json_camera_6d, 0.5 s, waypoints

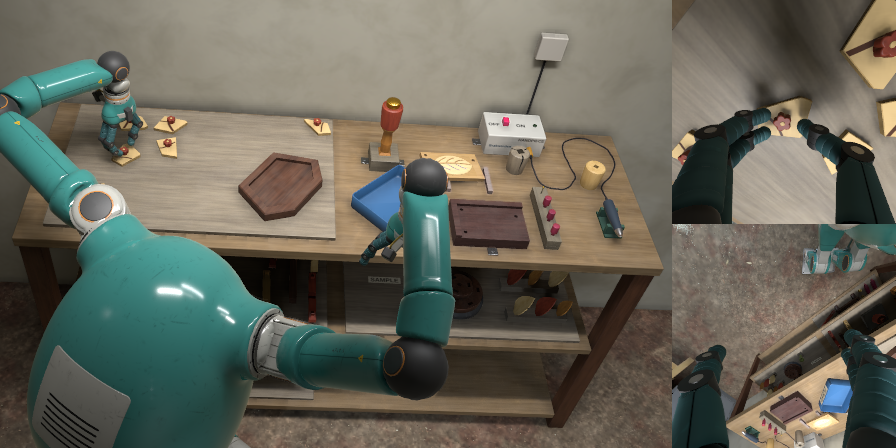R 119 91 1421, -9 68 72, -82 -47 34, 126, tips 0 -75 146, 12 74 147, -12 74 147. L -532 -198 1975, -10 69 72, 63 -52 58, 28, tips 0 23 145, 12 -22 146, -12 -22 146. Base. Camera 2190, 9 -69 -72
{"right": {"position": [0.119, 0.091, 1.421], "rotation": [-0.567, 0.561, -0.603, -0.818, -0.466, 0.336], "gripper": 0.126, "thumb": [0.000, -0.075, 0.146], "index": [0.012, 0.074, 0.147], "middle": [-0.012, 0.074, 0.147]}, "left": {"position": [-0.532, -0.198, 1.975], "rotation": [-0.772, -0.507, 0.384, 0.629, -0.518, 0.580], "gripper": 0.028, "thumb": [0.000, 0.023, 0.145], "index": [0.012, -0.022, 0.146], "middle": [-0.012, -0.022, 0.146]}, "base": [0.000, 0.000, 0.000]}

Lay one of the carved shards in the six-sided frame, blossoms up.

{"right": {"position": [0.119, 0.091, 1.421], "rotation": [-0.567, 0.561, -0.603, -0.818, -0.466, 0.336], "gripper": 0.126, "thumb": [0.000, -0.075, 0.146], "index": [0.012, 0.074, 0.147], "middle": [-0.012, 0.074, 0.147]}, "left": {"position": [-0.532, -0.195, 1.979], "rotation": [-0.768, -0.511, 0.386, 0.633, -0.516, 0.577], "gripper": 0.020, "thumb": [0.000, 0.019, 0.145], "index": [0.012, -0.019, 0.146], "middle": [-0.012, -0.018, 0.146]}, "base": [0.000, 0.000, 0.000]}
